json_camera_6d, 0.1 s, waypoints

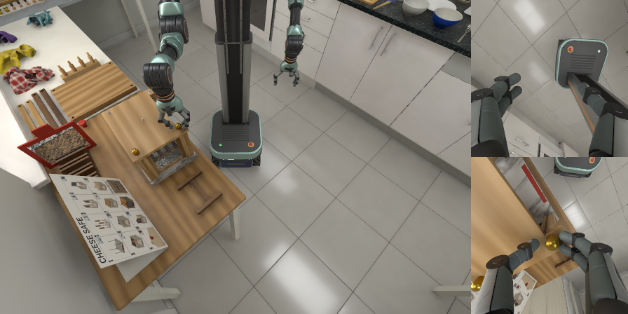R -226 -125 884, 2 51 86, 99 -14 6, 31, tips 0 -25 146, 12 24 147, -12 24 147. L 281 -418 1294, 2 51 86, -100 1 1, 90, tips 0 54 145, 12 -53 147, -12 -53 147. Base. Camera 1734, -2 -51 -86
{"right": {"position": [-0.226, -0.125, 0.884], "rotation": [-0.154, -0.850, 0.503, 0.988, -0.142, 0.062], "gripper": 0.031, "thumb": [0.000, -0.025, 0.146], "index": [0.012, 0.024, 0.147], "middle": [-0.012, 0.024, 0.147]}, "left": {"position": [0.281, -0.418, 1.294], "rotation": [0.001, 0.861, -0.509, -1.000, 0.009, 0.013], "gripper": 0.090, "thumb": [0.000, 0.054, 0.145], "index": [0.012, -0.053, 0.147], "middle": [-0.012, -0.053, 0.147]}, "base": [0.000, 0.000, 0.000]}

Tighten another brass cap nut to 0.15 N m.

{"right": {"position": [-0.226, -0.125, 0.884], "rotation": [-0.415, -0.778, 0.473, 0.910, -0.363, 0.200], "gripper": 0.032, "thumb": [0.000, -0.025, 0.145], "index": [0.012, 0.024, 0.147], "middle": [-0.012, 0.024, 0.146]}, "left": {"position": [0.280, -0.418, 1.294], "rotation": [0.001, 0.861, -0.509, -1.000, 0.009, 0.013], "gripper": 0.089, "thumb": [0.000, 0.054, 0.146], "index": [0.012, -0.052, 0.147], "middle": [-0.012, -0.053, 0.147]}, "base": [0.000, 0.000, 0.000]}
